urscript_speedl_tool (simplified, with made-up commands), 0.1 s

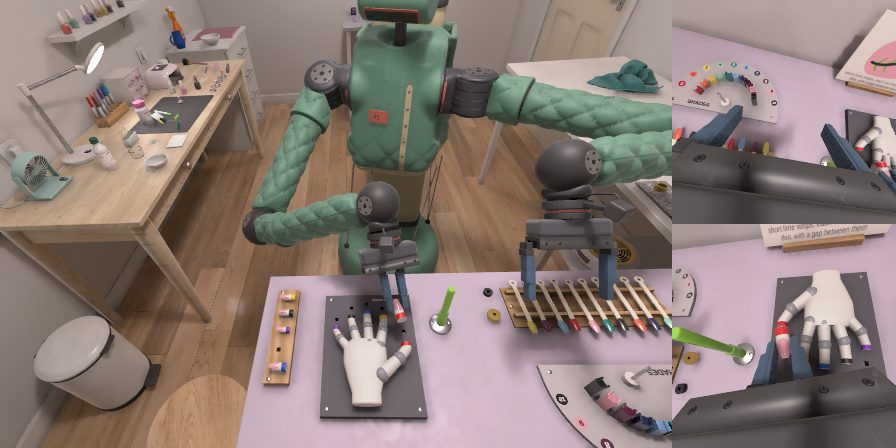R 84 589 351, 14 73 -67, -98 0 -21, 18. L 351 483 297, -3 72 -69, -100 -1 4, 110. Base. Camera 675, -5 71 71, 100 7 0

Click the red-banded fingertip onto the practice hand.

right: speedl(in_tool([-0.034, -0.032, 0.088, -0.39, 0.00, 0.41]), a=5)
right: rq_move(255)
left: speedl(in_tool([0.000, 0.000, 0.000, 0.00, 0.00, 0.00]), a=5)
left: rq_move(0)
set_base([0.000, 0.000, 0.00])
